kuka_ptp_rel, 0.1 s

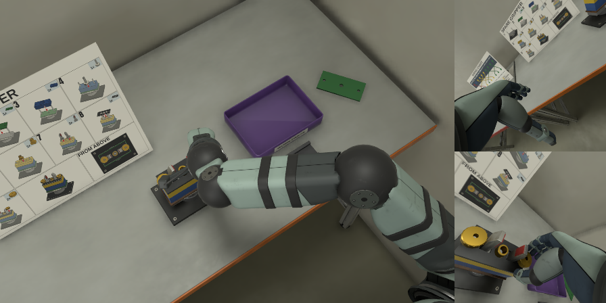R joints 136 -7 34 75 60 -25 19, 603 -113 134, 0 -1 -100, 79 -62 1, 40, tips 12 13 104, 18 65 105, 3 66 105, -10 65 102. L joints 156 -13 -59 120 -56 -13 -13, 437 352 172, 0 0 -100, -100 0 0, 81, tips 13 10 103, 18 -89 104, 3 -89 105, -11 -90 102. Torso joints 635. Base. Camera 242 155 1039, 32 -31 -89, -76 -65 -5

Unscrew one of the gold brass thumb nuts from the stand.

R: PTP_REL {A1 0.06, A2 0.14, A3 -0.02, A4 0.11, A5 -0.05, A6 0.04, A7 -0.04}
R: GRIP(39.3)
R: SET_ring({ring_x 0.3, ring_y 0.1, ring_z -1.2})
L: PTP_REL {A1 0.03, A2 -0.11, A3 0.03, A4 0.05, A5 0.01, A6 0.00, A7 0.05}
